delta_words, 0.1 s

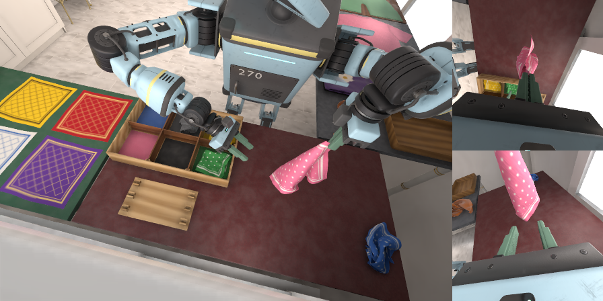R 119 584 345, 79 49 -36, -41 0 -91, 41. L 310 411 278, -1 100 -1, -25 -1 -97, 2. Base. Camera 793, 7 86 51, 100 -9 0

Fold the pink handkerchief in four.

R right 13 down 1 near 3 tipnear 1 cw 1 tipright 3 L left 17 up 5 away 24 ccw 2 open 1
